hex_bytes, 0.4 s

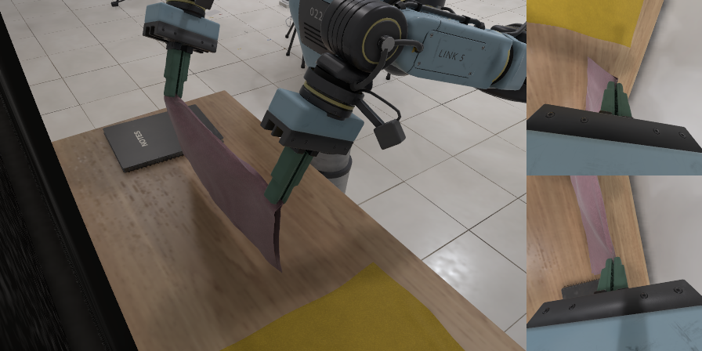R -134 364 628, -14 80 -58, -74 -47 -48, 2. L 30 368 394, -39 88 -26, -74 -47 -48, 2. Camera 545, 2 65 76, 100 -3 0

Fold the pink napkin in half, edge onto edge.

78456E9187887FA7C4FB57F856692B7687FE801FF1
